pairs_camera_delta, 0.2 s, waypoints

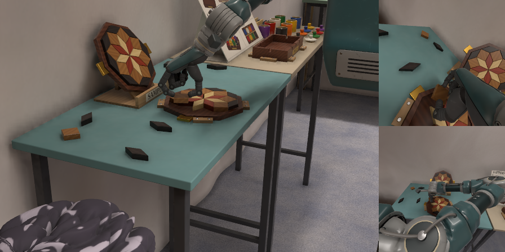R -21 -73 1294, -1 93 37, -100 -4 8, 20, tips 17 22 107, 17 70 108, 7 45 63, -10 42 56, -22 41 51. Base. Camera 479, 1 -92 -39

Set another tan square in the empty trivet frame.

position x=+10 y=-1 z=+10 rotation rx=-0.1 ry=-2.3 rz=-1.0 grip=-15 thumb thumb_x=+0 thumb_y=+6 thumb_z=-2 index index_x=+1 index_y=-8 index_z=-3 middle middle_x=+0 middle_y=+0 middle_z=+0 ring ring_x=-1 ring_y=+1 ring_z=-1 little little_x=+0 little_y=+1 little_z=+0 | base forward=-1 left=+0 turn_left=+0.0
